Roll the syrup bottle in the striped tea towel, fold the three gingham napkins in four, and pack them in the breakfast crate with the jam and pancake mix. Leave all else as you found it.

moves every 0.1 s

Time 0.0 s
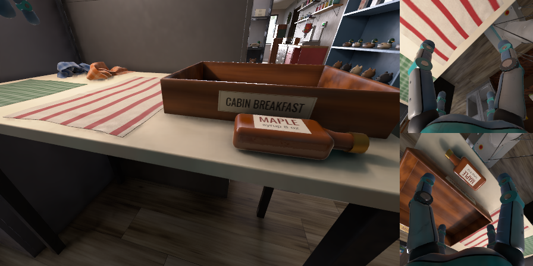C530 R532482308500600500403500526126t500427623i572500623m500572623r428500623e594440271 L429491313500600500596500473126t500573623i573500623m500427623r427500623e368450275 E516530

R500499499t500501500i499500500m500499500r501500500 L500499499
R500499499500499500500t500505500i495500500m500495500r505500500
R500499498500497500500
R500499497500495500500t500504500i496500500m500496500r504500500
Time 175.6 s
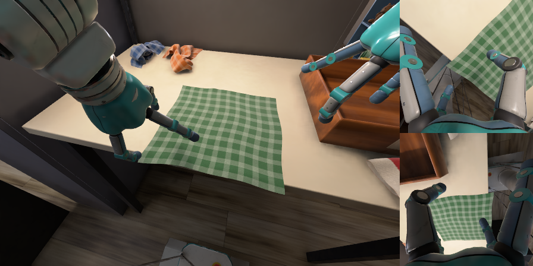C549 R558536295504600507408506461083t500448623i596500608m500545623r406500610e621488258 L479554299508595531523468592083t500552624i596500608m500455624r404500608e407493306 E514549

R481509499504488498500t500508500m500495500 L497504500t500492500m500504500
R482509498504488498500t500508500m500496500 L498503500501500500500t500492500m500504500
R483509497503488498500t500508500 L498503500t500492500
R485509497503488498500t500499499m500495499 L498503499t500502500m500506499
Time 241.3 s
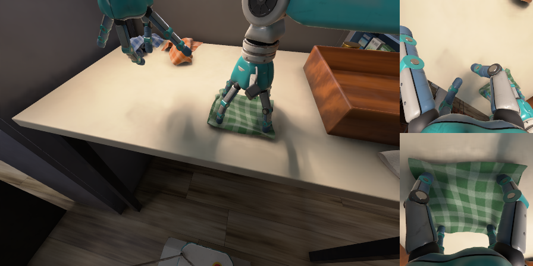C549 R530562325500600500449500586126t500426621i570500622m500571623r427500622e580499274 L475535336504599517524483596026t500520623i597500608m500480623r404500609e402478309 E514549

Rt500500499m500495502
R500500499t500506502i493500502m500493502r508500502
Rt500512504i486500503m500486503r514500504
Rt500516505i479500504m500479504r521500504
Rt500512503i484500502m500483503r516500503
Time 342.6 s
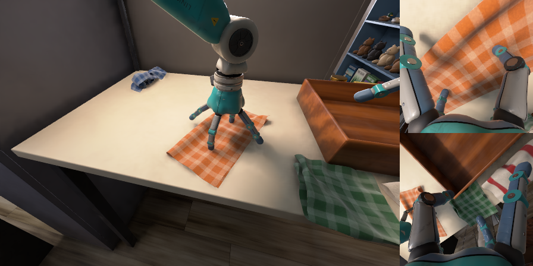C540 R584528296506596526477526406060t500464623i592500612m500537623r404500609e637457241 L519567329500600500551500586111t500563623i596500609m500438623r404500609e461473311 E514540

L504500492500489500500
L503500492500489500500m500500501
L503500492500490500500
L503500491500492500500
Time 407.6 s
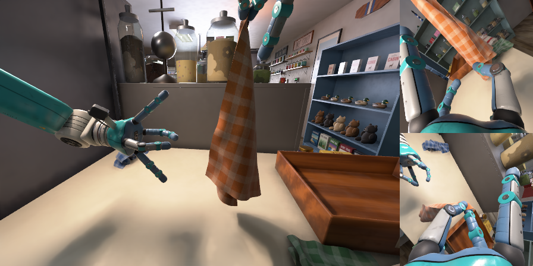C517 R521474316482557580597496524000t500494625i583500619m500502626r425500622e596417256 L488529327598509483483500401034t500524623i596500609m500476623r404500609e396477296 E509517

hold
hold
L505502493503503499500t500498500m500501500
L509506488506506498500m500502500
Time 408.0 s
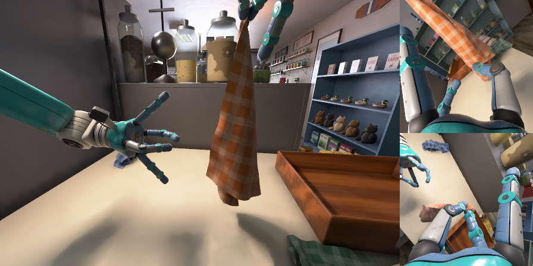C517 R521473316482557580597496524000t500494625i583500619m500502626r425500622e596417256 L489530325598508480480503402033t500523623i596500609m500476623r404500609e397477297 E509517

L511507487507507498500t500494498i499500501m500508497r501500501e512506506
L512506488507507498500t500499500i500500499m500501500r500500499e517500508
L512505489507507498500t500494498i499500501m500507498r501500501
L511505489507507497500t500500501i501500499m500499502r500500499
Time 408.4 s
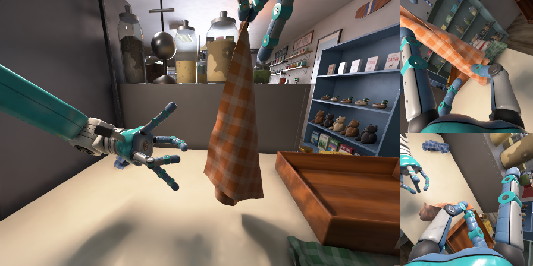C517 R521474316482557580597496524000t500494625i583500619m500502626r425500622e596417257 L494534320595507471470514406024t500519622i594500610m500481622r405500610e403479299 E509517

L510505490506507497500t500498499i501500499m500503499r499500499
L510503491506506498500t500493497i499500501m500510496r501500501e513503505
L511503492504504499500t500501501i502500498m500499501r498500498e514498505
L510503493r497500497e511500504
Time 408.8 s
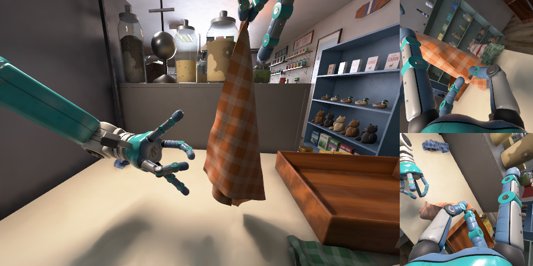C517 R521474316482557580597496524000t500494625i583500619m500502626r425500622e596417256 L498536317593507464463521409017t500516622i594500611m500485621r406500611e408481301 E509517

L509502494r497500497
L509502494r497500497
L510501495r498500498
L509501496
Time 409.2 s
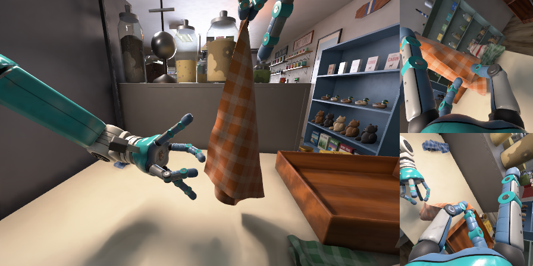C517 R521473316482557580597496524000t500494625i583500619m500502626r425500622e596417256 L503537315593507464463521409025t500519623i594500610m500481623r407500611e411481302 E509517

L505500497
L501499498r498500498
hold
hold
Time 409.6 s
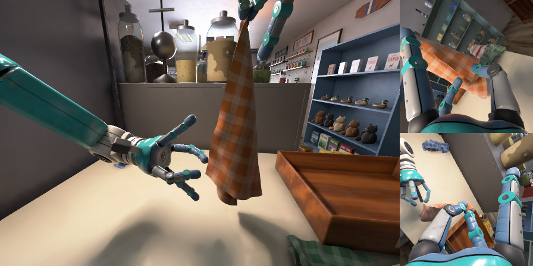C517 R521474316482557580597496524000t500494625i583500619m500502626r425500622e596417256 L503537314593507464463521409025t500519623i594500610m500481623r408500612e411482302 E509517

Lr498500498
hold
Lr496500496
L501499499
L505499498
L509499497
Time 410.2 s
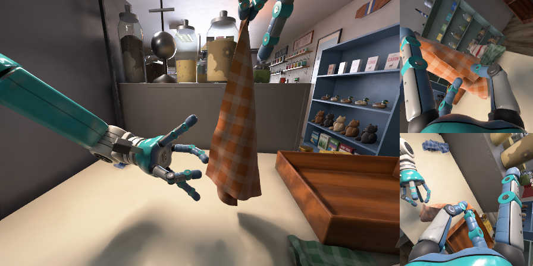C517 R521474316482557580597496524000t500494625i583500619m500502626r425500622e596417256 L504537314593507464463521409025t500519623i594500610m500480623r408500612e412482302 E509517

L510499496
L509499495
L508499494
L506499494
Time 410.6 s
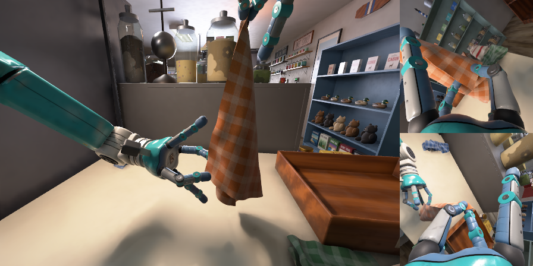C517 R521474316482557580597496524000t500494625i583500619m500502626r425500622e596417256 L508537312593507464463521409025t500519623i594500610m500480623r408500612e414483303 E509517

L503498496
L501498499
hold
L500499499
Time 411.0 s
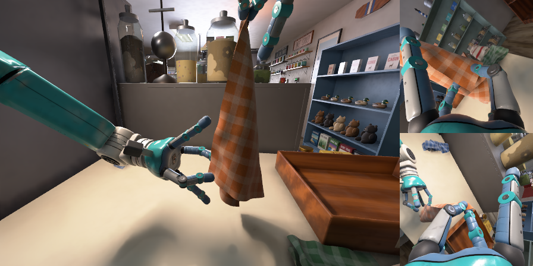C517 R521474316482557580597496524000t500494625i583500619m500502626r425500622e596417256 L509537312593507464464521409025t500519623i594500610m500480623r408500612e414483303 E509517

Lt500495500i502500498m500504500
Lm500505500
Lt500494500m500505500
Lt500494500m500505500
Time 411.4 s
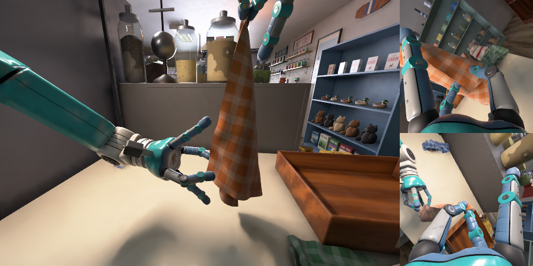C517 R521474316482557580597496524000t500494625i583500619m500502626r425500622e596417256 L509537312593507464463521409017t500515623i594500611m500484623r408500612e414483303 E509517

Lt500495500m500505500
Lt500494500m500505500
Lt500494500m500506500
Lt500494500m500506500
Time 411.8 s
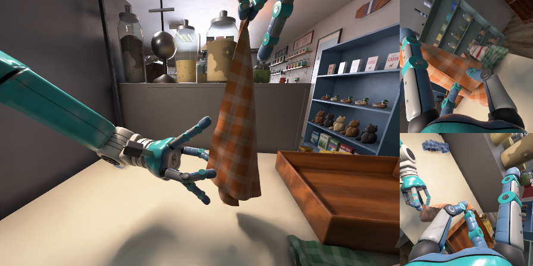C517 R521474316482557580597496524000t500494625i583500619m500502626r425500622e596417256 L509537312593507464463521409005t500508624i594500611m500489624r408500612e414483303 E509517

Lt500494500m500506500
Lt500494499m500506499
Lt500493499m500508501
Lm500509500
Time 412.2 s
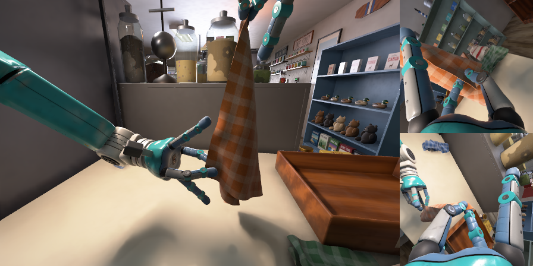C517 R521474316482557580597496524000t500494625i583500619m500502626r425500622e596417256 L509537312593507464463521409000t500505625i594500611m500492626r408500612e414483303 E509517

Lt500492496m500511495
Lt500486492i500500499m500520489r498500498
Lt500481488i497500502m500528483r501500501
Lt500481488i495500504m500529482r504500503
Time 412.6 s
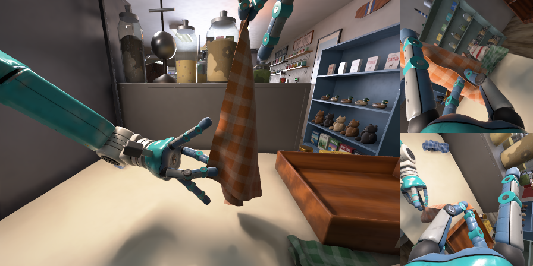C517 R521474316482557580597496524000t500494625i583500619m500502626r425500622e596417256 L509537312593507464463521409000t500504625i592500612m500492627r409500613e414483303 E509517

Li495500504r504500503
Li497500502m500529482r504500503
Li498500501r505500503
Li498500501
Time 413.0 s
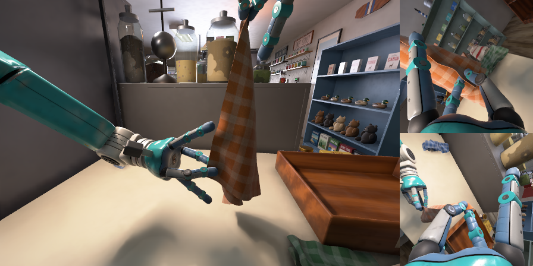C517 R521474316482557580597496524000t500494625i583500619m500502626r425500622e596417256 L509537312593507464464521409000t500504625i586500617m500493627r413500616e414483303 E509517

Li497500502
Li495500503r504500502
Lr505500503
Li498500501r505500503
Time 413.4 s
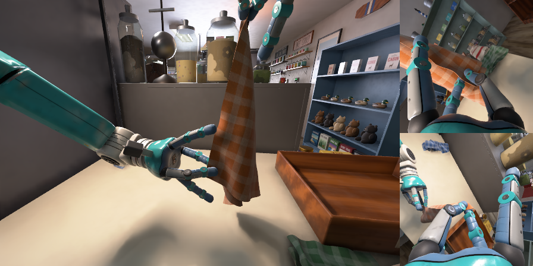C517 R521474316482557580597496524000t500494625i583500619m500502626r425500622e596417256 L509537312593507464464521409000t500504625i581500620m500493627r419500620e414483303 E509517

Li498500501r504500502
hold
Li498500501
Lr502500500
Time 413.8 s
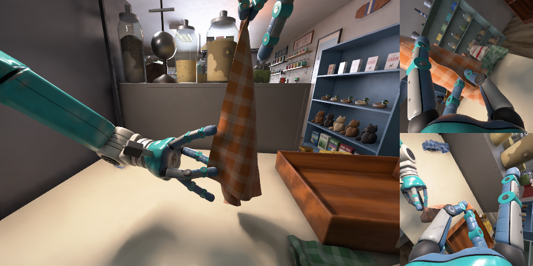C517 R521474316482557580597496524000t500494625i583500619m500502626r425500622e596417256 L509537312593507464464521409000t500504625i580500620m500493627r423500621e414483303 E509517

Lr502500501
Li498500501
hold
hold
